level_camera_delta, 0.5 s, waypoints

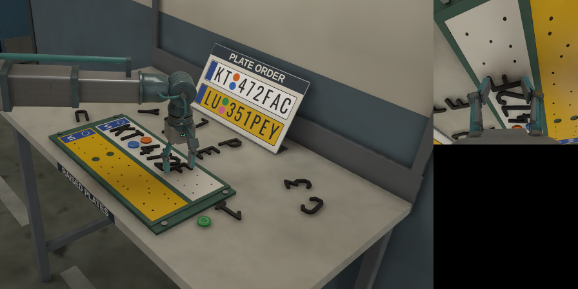R -53 685 1030, 0 100 0, -89 0 -45, 60. Camera 710, 4 51 86, 100 -7 0

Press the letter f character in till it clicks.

R500518500500500500500
